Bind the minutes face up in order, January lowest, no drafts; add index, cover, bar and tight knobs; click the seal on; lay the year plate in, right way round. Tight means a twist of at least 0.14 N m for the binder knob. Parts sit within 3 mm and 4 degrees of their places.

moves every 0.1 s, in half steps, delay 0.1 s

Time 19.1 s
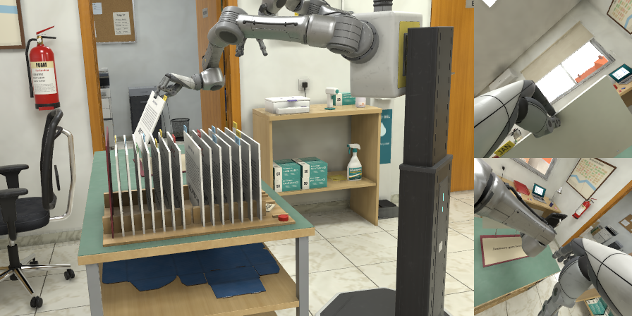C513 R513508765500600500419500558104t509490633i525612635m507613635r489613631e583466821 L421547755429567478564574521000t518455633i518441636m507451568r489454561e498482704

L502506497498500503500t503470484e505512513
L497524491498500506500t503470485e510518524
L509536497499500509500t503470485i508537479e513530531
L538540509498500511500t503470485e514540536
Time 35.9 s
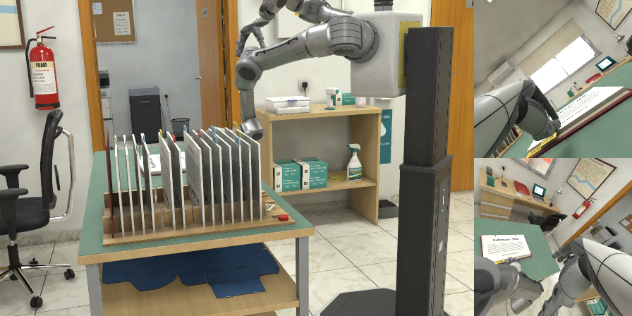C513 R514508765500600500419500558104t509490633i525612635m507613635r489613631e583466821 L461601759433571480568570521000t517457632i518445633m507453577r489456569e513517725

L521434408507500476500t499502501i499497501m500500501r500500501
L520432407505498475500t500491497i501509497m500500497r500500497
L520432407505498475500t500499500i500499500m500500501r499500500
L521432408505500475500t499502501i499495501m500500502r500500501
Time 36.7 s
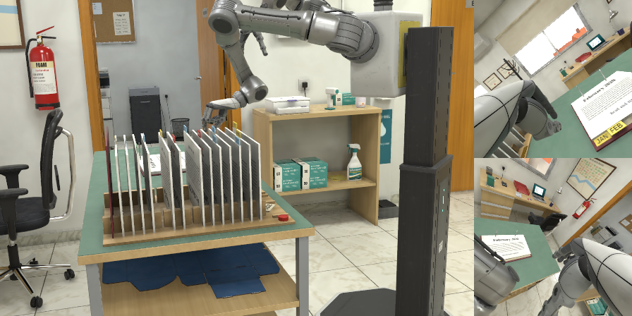C513 R513508765500600500419500558104t509490633i525612635m507613635r489613631e583466821 L471574721462592489588540525000t517461634i517438636m507453580r489457571e493474685

L520432407507500476500
L520434407506500477500
L522438406504500476500
L524444405503500478500
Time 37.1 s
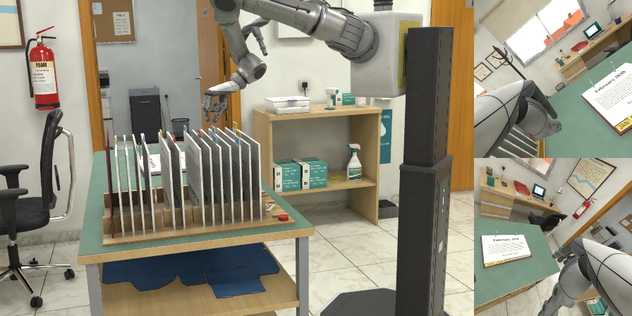C513 R513508765500600500419500558104t509490633i525612635m507613635r489613631e583466821 L475560701478597494594522526000t517461634i517438636m507453580r489457571e496459654

L523450402503500481500e564500328
L524456400504500483500
L525462396504500483500
L526470394503502485500
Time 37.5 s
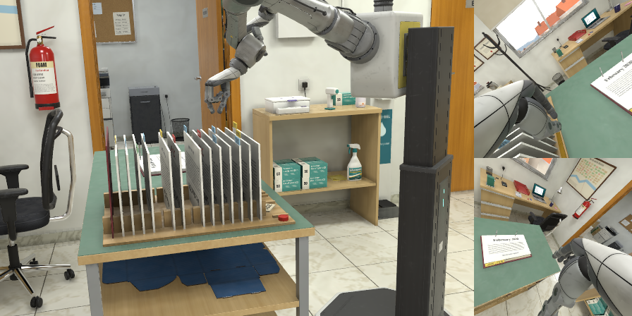C513 R513508765500600500419500558104t509490633i525612635m507613635r489613631e584466821 L481551680492600498596508525000t517461634i517438636m507453580r489457571e510457617

L528476395502502489500
L528482395501500491500
L528486395500500493500
L529490394502500494500e635582418
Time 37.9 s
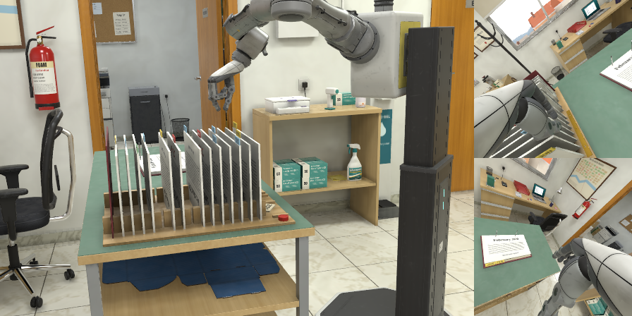C513 R513508765500600500419500558104t509490633i525612635m507613635r489613631e584466821 L487546657500600500597500525000t517461634i517438636m507453580r489457571e536471586

L529492394502500494500e634574438
L529494394502502494500e628534461
L529496394499502494500e621490475
L525502403498500499500e604464489
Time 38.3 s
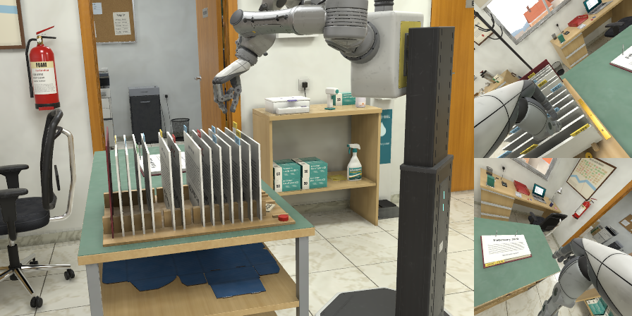C513 R513508765500600500419500558104t509490633i525612635m507613635r489613631e584466821 L492545633505600502597495523000t517461634i517438636m507453580r489457571e567485572

L521512423498500503500e580448499
L519524436498500506500e551426513
L515526452498500506500e526418518
L512524465497500508500e509430518
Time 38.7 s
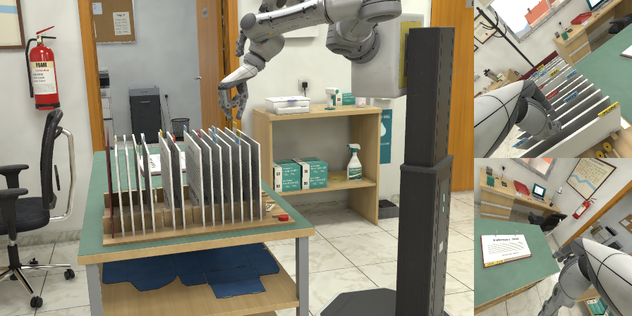C513 R513508765500600500419500558104t509490633i525612635m507613635r489613631e584467821 L496549617503600501597497523000t517461634i517438636m507453580r489457571e586474571

L508514481e499462512
L506504495e498486503
hold
hold
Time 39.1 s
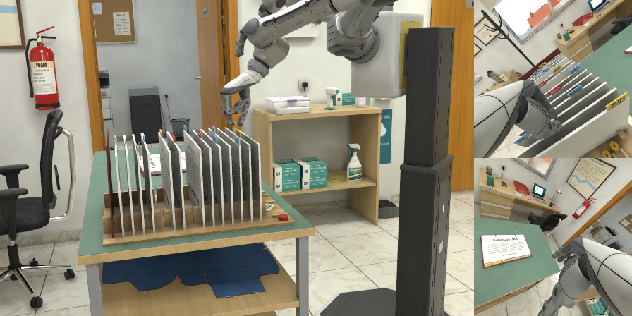C513 R513508765500600500419500558104t509490633i525612635m507613635r489613631e584467821 L497551614500600500597500523000t517461634i517438636m507453580r489457571e587464574

L502520501e477494501
L502540501e458488505
L502544501e454484507
L502538501e457484507
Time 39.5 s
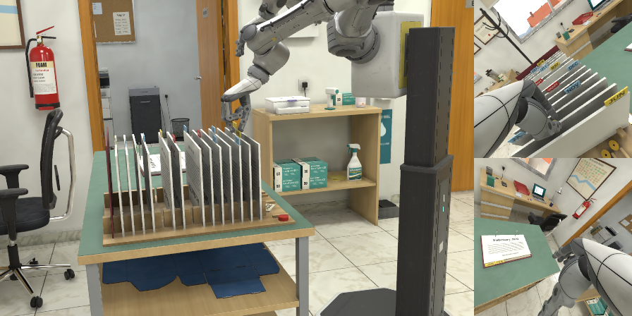C513 R513508765500600500419500558104t509490633i525612635m507613635r489613631e584467821 L497557614500600500597500523000t517461634i517438636m507453580r489457571e584463574

L504526501e471494504
L504512501t500498500i500502500e483500500
L504504501t501495500i501505500
hold
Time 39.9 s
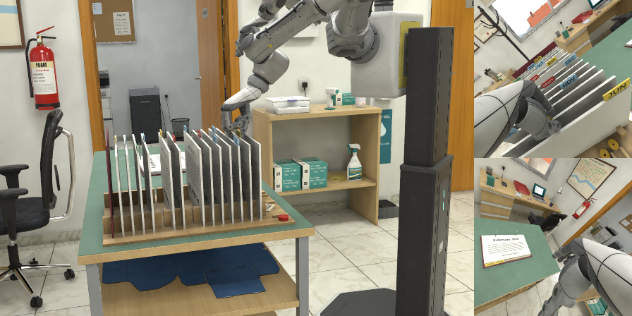C513 R513508765500600500419500558104t509490633i525612635m507613635r489613631e584467821 L497563614500600500597500523000t517461634i517439636m507453580r489457571e578461575

Lt501495500i501506500
Lt501488496i502513495m500500499r500500499
Lt503475489i505525487m500500496r500500497
Lt504465481i507534479
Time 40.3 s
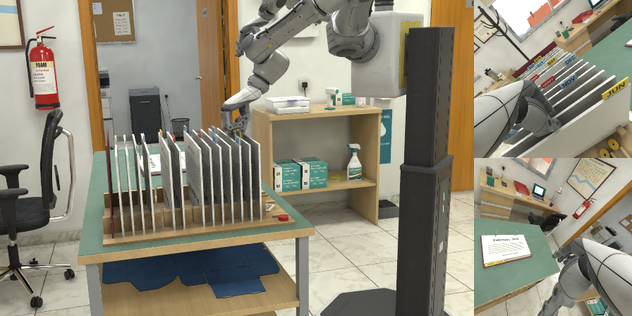C513 R513508765500600500419500558104t509490633i525612635m507613635r489613631e584466821 L497563614500600499597500523000t517458635i518442636m507453579r489457571e578461575

L503496499502500501500t504466482m500500497r500500497
L504490501t504466482i507534481m500500497r500500497
L504460501t504466483m500500497r500500497
L504428505t504466483m500500497r500500497
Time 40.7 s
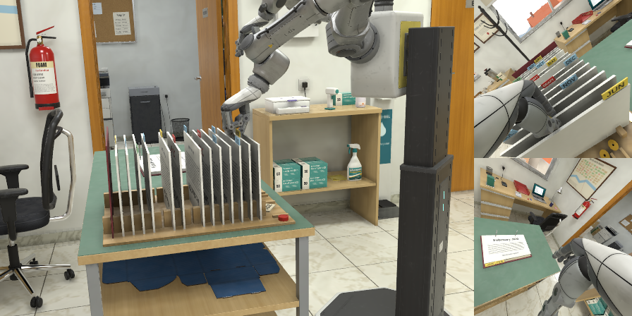C513 R513508765500600500419500558104t509490633i525612635m507613635r489613631e584466821 L497562614500600500597500523000t517456634i518442635m507453575r489456567e578461575

L498410525t504466482m500500497r500499497e523482509
L492412550t504466482m500500497r500499497
L483440583500500500500t504466482m500500497r500499497
L477474605t504466482m500500497r500499498
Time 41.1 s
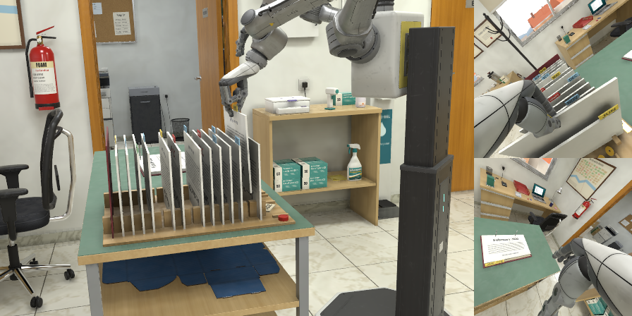C513 R514508765500600500419500558104t509490633i525612635m507613635r489613631e584467821 L496544621499600500597501524000t517456634i518442635m507452571r489455563e583457577

L472490616t504467482m500499497r500499498e371522512
L472490619t504467483r500499499e362526522
L475486619t504467483r500499499e359526537
L479486616t504467483i507535480
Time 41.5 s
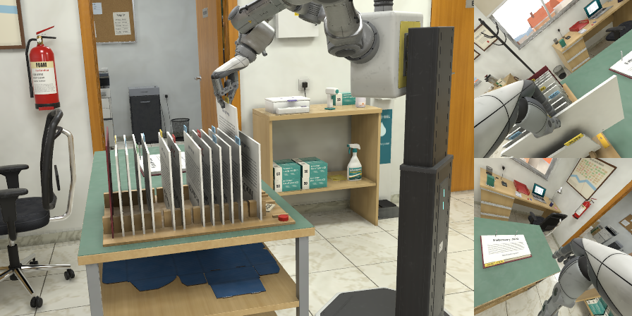C513 R513508765500600500419500558104t509490633i525612635m507613635r489613631e584467821 L489542646500600500597500524000t517456634i518442635m507451568r489454561e559460579

L481486617t504467483
L478486618t504467483
L475488619t504467483
L471490618501500503500t504467483
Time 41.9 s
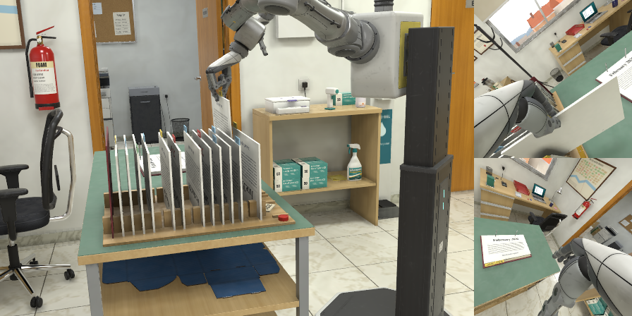C513 R513508765500600500419500558104t509490633i525612635m507613635r489613631e584466821 L483539671500600500597500524000t517456634i518442635m507451568r489454560e529466592

L464490613499500509500t504467483e397522609
L457492609495500514500t504467483e410518611
L448494602494500523500t504467483e424518613
L438498595494498527500t504467483
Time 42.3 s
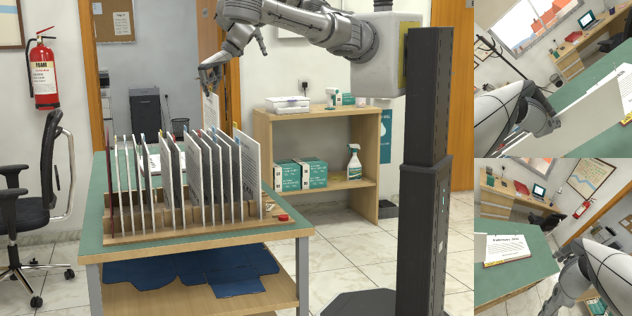C513 R513508765500600500419500558104t509490633i525612635m507613635r489613631e584466821 L473538696493600498597507524000t517456634i518442635m507451568r489454560e507470615

L433500592493498532500t504467483
L431502591492498533500t504467483
L429502590492498533500t504467483
L428500591492498533500t504467483
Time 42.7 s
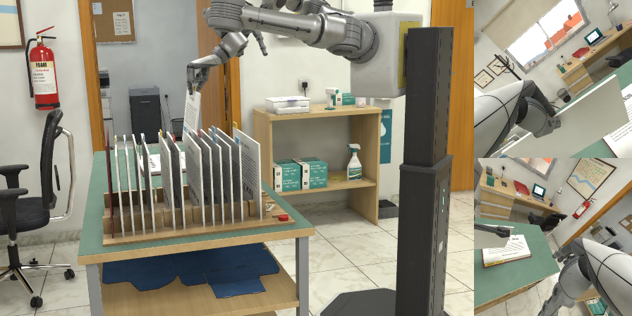C513 R513508765500600500419500558104t509490633i525612635m507613635r489613631e584466821 L457539716472596491593529525000t517456634i518442635m507451568r489454560e495475639

L431500591492498533500t504467483e482514616
L431502591494498534500t504467483e493494628
L430502588494500534500t504467483e504480636
L433500585492500533500t504467483e514484635
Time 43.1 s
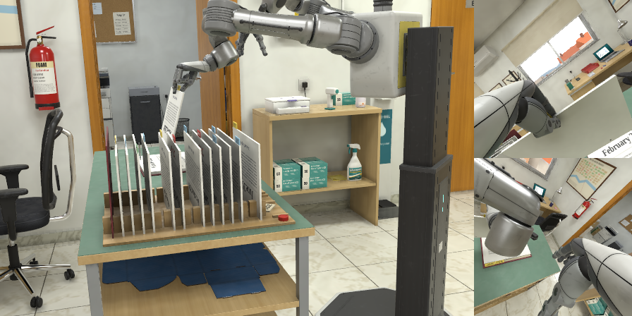C513 R513508765500600500419500558104t509490633i525612635m507613635r489613631e584466821 L440540736452586485583550524000t518456634i518442636m507451568r489454560e490477664

L438498577491500530500t504467483e521496626
L446498565494500527500t503467483e525508613
L457506548496500524500t503468483e522522592
L470514533497500519500t503468483e518532573
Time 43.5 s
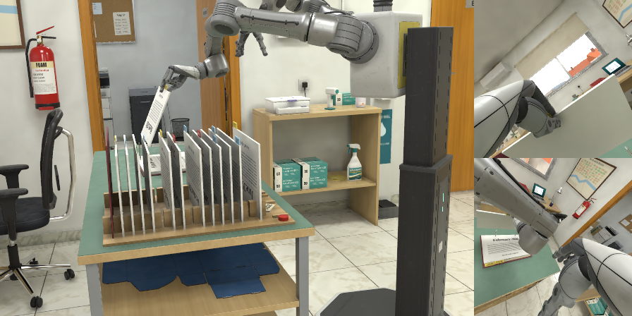C513 R513508765500600500419500558104t509490633i525612635m507613635r489613631e583466821 L426541752436574480571567521000t518456634i518442636m507451568r489454560e494475691

L484520516496500517500t503468483i507536479e515532553
L495520504497502512500t503468484e510526536
L499516497t503469484i507536479e508514524
L502510497t503469484e505512521
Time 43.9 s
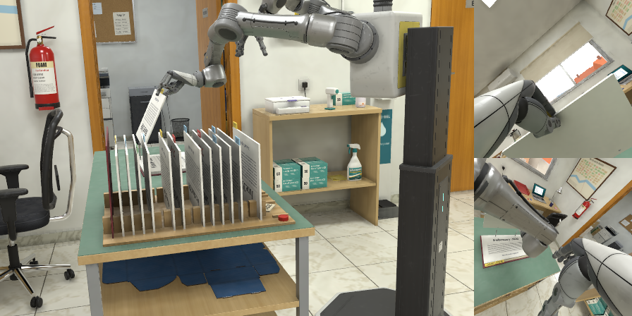C513 R513508765500600500419500558104t509490633i525612635m507613635r489613631e583466821 L423545755429567478564574520000t518455633i518441636m507451568r489454560e498480702

L504504498t503469484e506506519
Lt503469484e506504516
L503498499t503469484
Lt503469484
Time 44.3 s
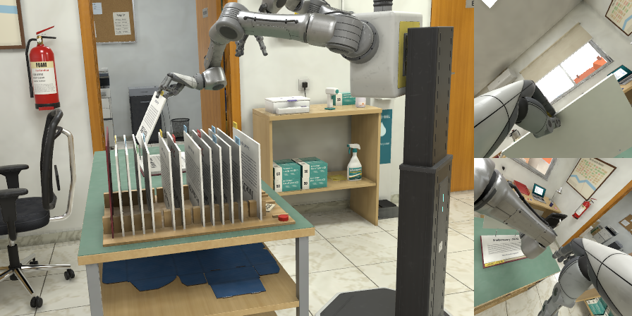C513 R513508765500600500419500558104t509490633i525612635m507613635r489613631e583466821 L423547755429567479564574520000t518455633i518441636m507451568r489454560e499479705

L504498498499498502500t503469484
Lt503469484
L503496499t503469484
Lt503469484
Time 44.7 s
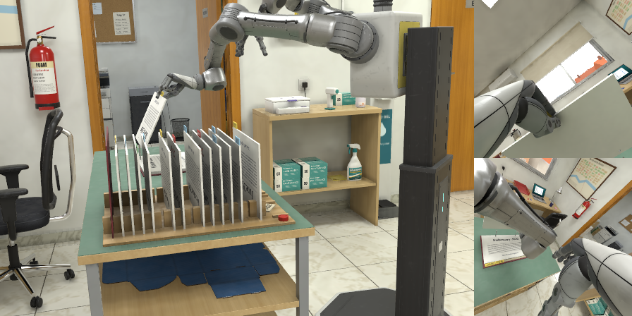C513 R513508765500600500419500558104t509490633i525612635m507613635r489613631e583466821 L423547755429567478564574520000t518455633i518441636m507451568r489454560e499480705

Lt503469484
L503496492499500504500t503469485
L502498487t503469485
L498514489498500506500t503469485
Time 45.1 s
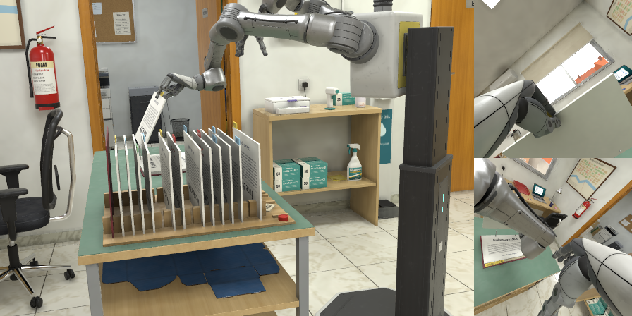C513 R513508765500600500419500558104t509490633i525612635m507613635r489613631e583466821 L422547754428566478563575520000t518455633i518441636m507451568r489454560e499480705

L501532496498500506500t503469484
L524542507497500508500t503469484
L550544515496500509500t503469484
L563542518497500512500t503469485e527534550
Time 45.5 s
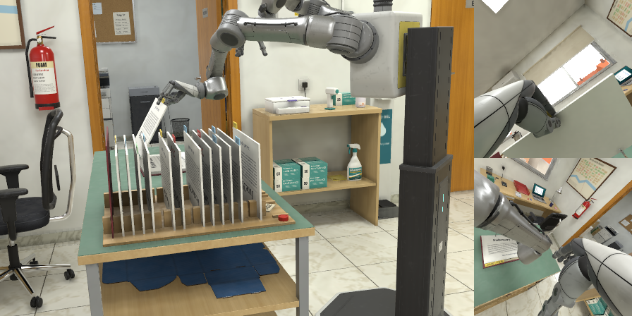C513 R513508765500600500419500558104t509490633i525612635m507613635r489613631e583466821 L425555754425562477560578518000t518455633i518441636m507451568r489454560e499485707

Re501502503 L564542517497500512500t503469484i507537478e529538556
L558540518495500514500t503469484e530548552
L552544516495498514500t503469484e535558552
L545548516495498514500t503468484e541562554
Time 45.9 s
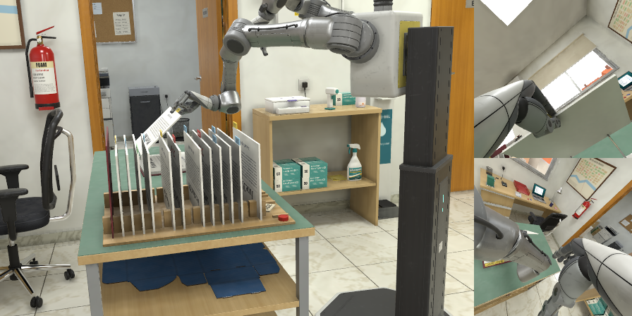C513 R513508765500600500419500558104t509490633i525612635m507613635r489613631e583466821 L437564758420554475552584516000t518456634i518442636m507451568r489454560e504492717

L542552516495500514500t503468484i507536479e541570547
L539554514497500512500t503467483i507535479
L534558511497500512500t504467483
L524558507497500512500t504466483
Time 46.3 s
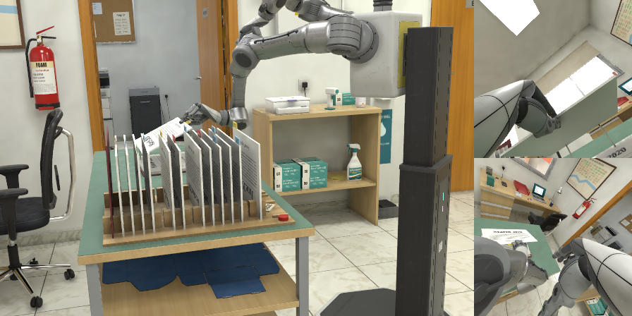C513 R513508765500600500419500558104t509490633i525612635m507613635r489613631e583466821 L444576761415545473543589514000t517457634i518443635m507451568r489454560e512505727

L515554503496500509500t504466483i507534480
L510532500t504466483
L506510499t504465482
Lt504465482
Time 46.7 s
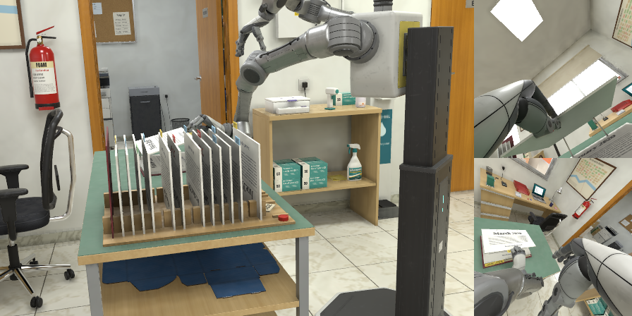C513 R513508765500600500419500558104t509490633i525612635m507613635r489613631e584466821 L446585762412540472538592512000t517458634i518443635m507451568r489454560e519520730

Lt504465482
Lt503473488i505526487
L504502498t501490497i502509497
L506510499501500498500t500501500i500499500
L501522498503500492500
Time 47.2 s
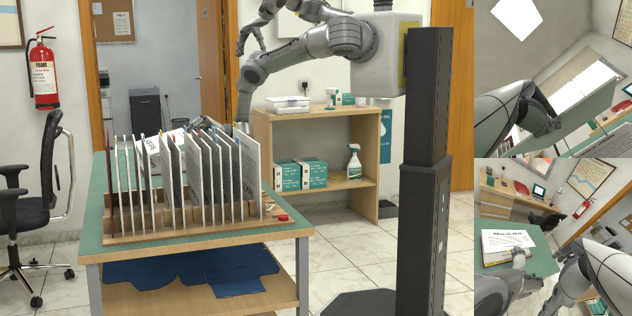C513 R513508765500600500419500558104t509490633i525612635m507613635r489613631e584466821 L446586762412540472538592512000t517459634i518443635m507451568r489454560e519521730

L496532495505500486500
L501526496504500483500t500499500i499499500
L506512499504500483500t500501499i499497500
L501506498506502485500t500503499i499493500m500501503r500501503
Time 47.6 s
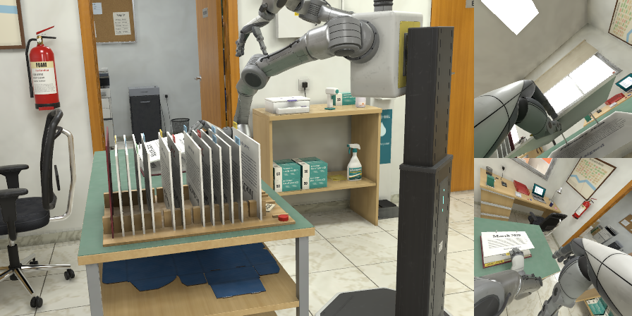C513 R513508765500600500419500558104t509490633i525612635m507613635r489613631e584466821 L446593762416547473545588514000t516462635i518442635m507451568r489454560e519523729

L496512495506500485500i499494500m500500505r500502506
L495542497506500485500m500501508r500503507
L504568498506500485500m500501506r500502507
L527550506505500486500m500499504r500501505
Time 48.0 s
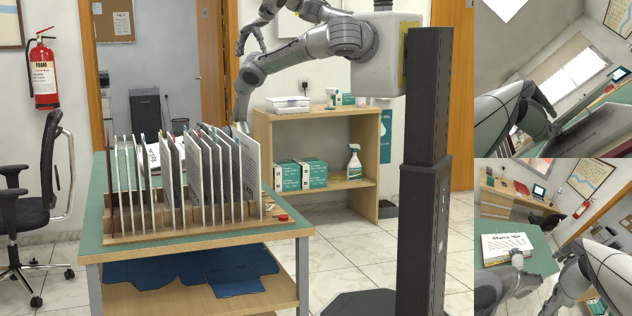C513 R513508765500600500419500558104t509490633i525612635m507613635r489613631e584466821 L446598762422558475555582517006t516466634i517435635m507452573r489456566e517523727

L548516511503500488500i500501500m500500505r500500504
L558484503505500486500t500497499i500502499
L553466490507498483500t501488497i502510497m500501501r500499499
L522452457508492481500t502479493i503519493m500500496r500500497
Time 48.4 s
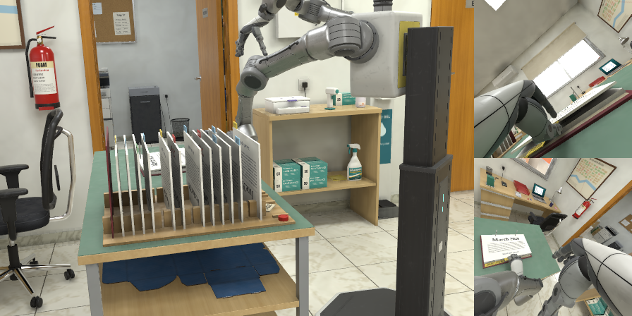C513 R513508765500600500419500558104t509490633i525612635m507613635r489613631e583466821 L454604763428566477563575520005t516466634i517436635m507453579r489457571e517523727

L487444426510488482500t503473489i505525489m500500496r500500497
L469440411511488481500t499507503i499492503m500500502r500500502e429418420
L466442407509488480500t499506502i499493502e435422410
L466440407511486481500t499504501i499496502m500500501r500499500
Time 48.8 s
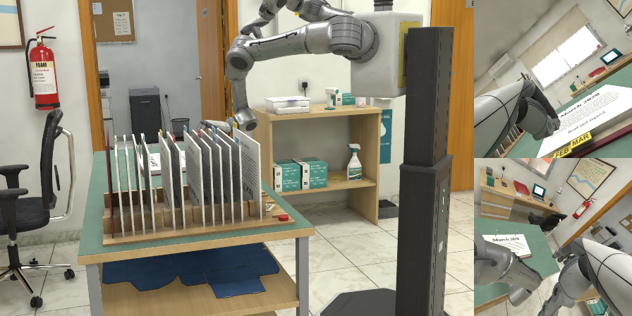C513 R513508765500600500419500558104t509490633i525612635m507613635r489613631e584466821 L454594751439576479571565529000t518456632i518444633m507453577r489457569e504504716

L468438408511486481500t499503501i499496502m500500501r500500501
L468438408508486481500
L467440410508486481500
L467442410511488481500
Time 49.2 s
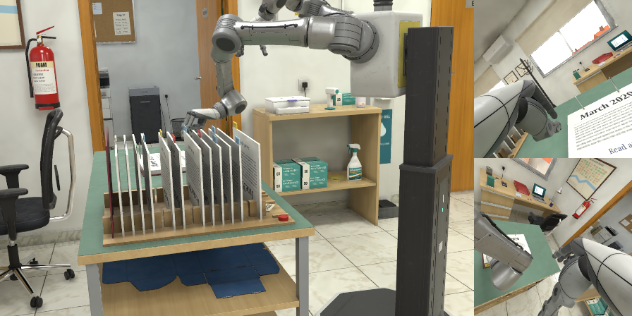C513 R513508765500600500419500558104t509490633i525612635m507613635r489613631e584466821 L448582731452586480576552540001t516462634i517437636m507453580r489456571e494487695

L467440410511488481500t500499500i500501499
L470440409510488482500
L470440409510488482500
L469440411510488482500
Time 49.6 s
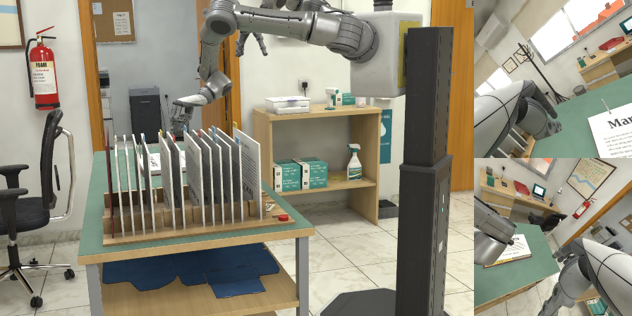C513 R513508765500600500419500558104t509490633i525612635m507613635r489613631e584466821 L441570711466593484578537550000t516462634i517438635m507453580r489457572e491474671

L469440411510488482500
L470442412510488482500
L471444408510490482500
L471448408507492486500
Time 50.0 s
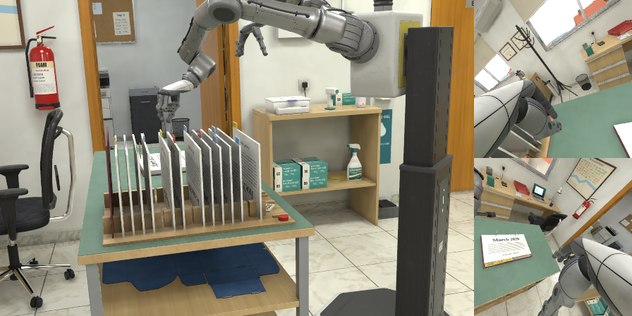C513 R513508765500600500419500558104t509490633i525612635m507613635r489613631e584466821 L434558692480597489577522560000t517461634i517438635m507453580r489457572e495466648

L473454404506496487500
L474460403504500491500
L474464400504502493500
L476470399503504495500
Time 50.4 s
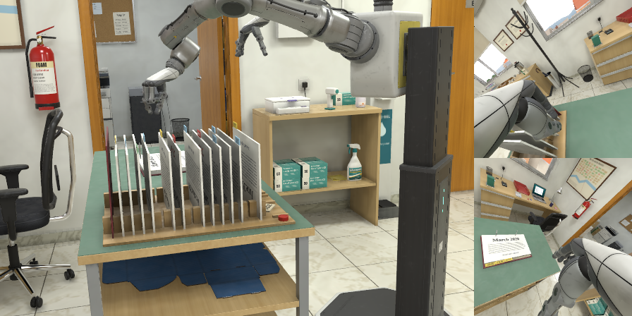C513 R513508765500600500419500558104t509490633i525612635m507613635r489613631e584466821 L428549671491599493577512563000t517461634i517438635m507453580r489457572e502463629

L479474396501508498500
L481480396500512500500
L483484397499514502500
L483488397497514505500
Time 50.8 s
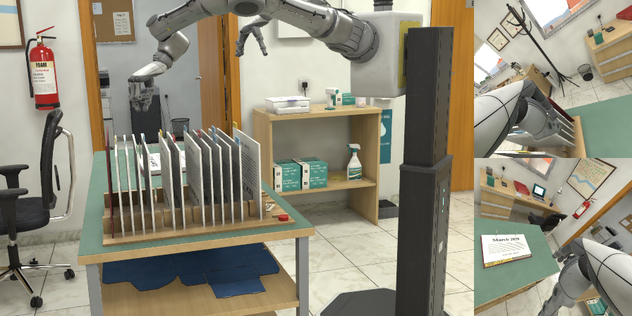C513 R513508765500600500419500558104t509490633i525612635m507613635r489613631e584466821 L423544649493600495581508558000t517461634i517438635m507453580r489457572e510464613

L481490396497516505500
L481490396498516506500
L484490395498516506500
L489498396498518506500
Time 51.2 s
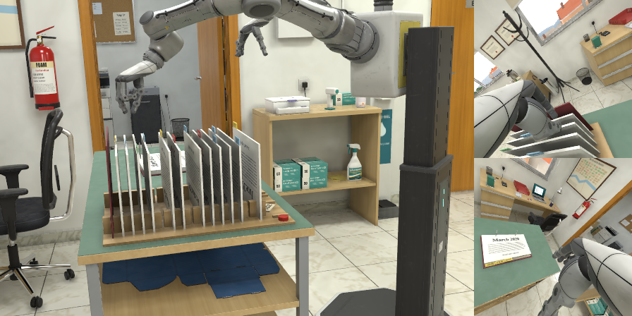C513 R513508765500600500419500558104t509490633i525612635m507613635r489613631e584466821 L418542626490599494587512548000t517461634i517438635m507453580r489457572e519466601

L489506398497520508500
L496524410496522509500
L503540427497524512500
L508540450498520511500
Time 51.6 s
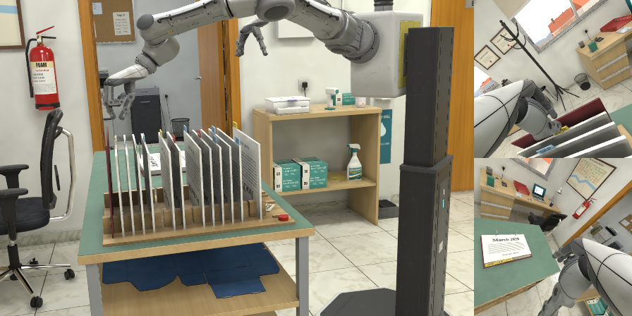C513 R513508765500600500419500558104t509490633i525612635m507613635r489613631e584466821 L415544604485599493592516534000t517461634i517438635m507453580r489457572e526468594

L510530471499514509500
L510514490
L506504499501502503500
hold
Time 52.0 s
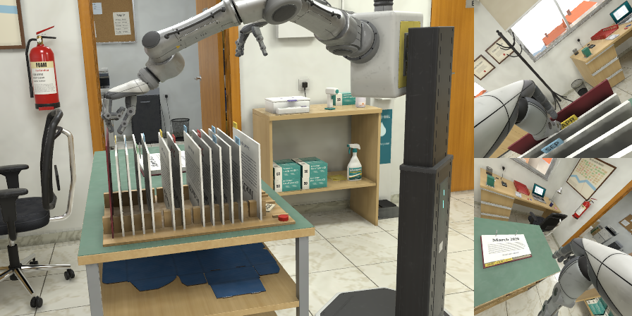C513 R513508765500600500419500558104t509490633i525612635m507613635r489613631e584466821 L415551596478597494595522524000t517461634i517438635m507453580r489457572e528470592

hold
hold
L506496502
L503508502
